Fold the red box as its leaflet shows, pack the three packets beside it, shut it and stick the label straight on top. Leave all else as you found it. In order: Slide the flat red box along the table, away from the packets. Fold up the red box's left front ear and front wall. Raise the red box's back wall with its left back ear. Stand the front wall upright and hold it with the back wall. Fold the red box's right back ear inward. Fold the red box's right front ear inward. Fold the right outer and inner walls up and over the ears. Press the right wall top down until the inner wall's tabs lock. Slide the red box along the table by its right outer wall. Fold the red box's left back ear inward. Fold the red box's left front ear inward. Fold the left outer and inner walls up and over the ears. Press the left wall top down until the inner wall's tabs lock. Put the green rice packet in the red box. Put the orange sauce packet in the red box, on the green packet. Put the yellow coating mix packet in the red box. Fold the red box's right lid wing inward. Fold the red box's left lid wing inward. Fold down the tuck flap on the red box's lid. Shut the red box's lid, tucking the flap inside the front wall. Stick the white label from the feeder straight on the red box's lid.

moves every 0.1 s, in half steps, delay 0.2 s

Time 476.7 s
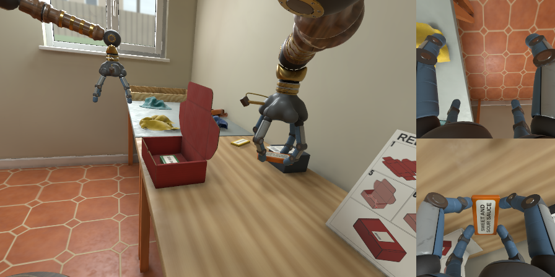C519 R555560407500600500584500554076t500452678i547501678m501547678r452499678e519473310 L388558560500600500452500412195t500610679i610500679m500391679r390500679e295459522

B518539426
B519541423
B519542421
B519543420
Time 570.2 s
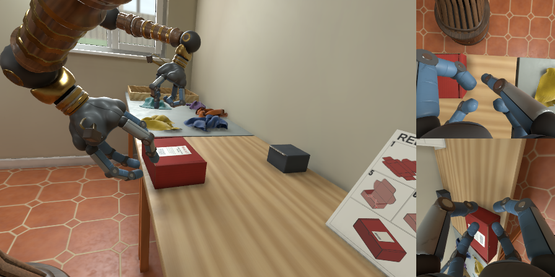C519 R467560380565571528426549545050t500465679i535500679m500534679r466500678e485457297 L453548489461591483413470539015t500500679i534500632m500466632r466500632e384465537

hold
hold
hold
hold
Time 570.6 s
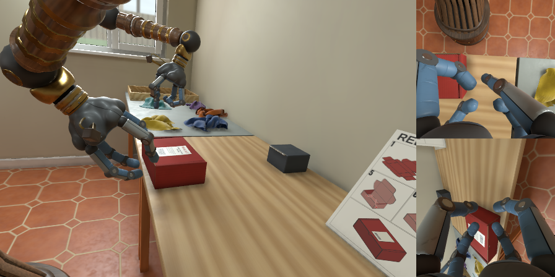C519 R467560380565571528426549545050t500465679i535500679m500534679r466500678e485457297 L453548489461591483413470539015t500500679i534500632m500466632r466500632e384465537

hold
hold
R499498498
hold
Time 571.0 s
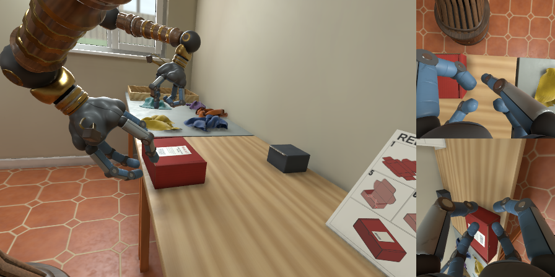C519 R467560380565571528426549545050t500465679i535500679m500534679r466500678e485457297 L453548489461591483413470539015t500500679i534500632m500466632r466500632e384465537

hold
hold
hold
hold
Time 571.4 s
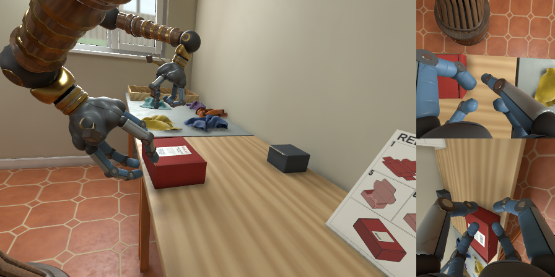C519 R467560380565571528426549545050t500465679i535500679m500534679r466500678e485457297 L453548489461591483413470539015t500500679i534500632m500466632r466500632e384465537

done
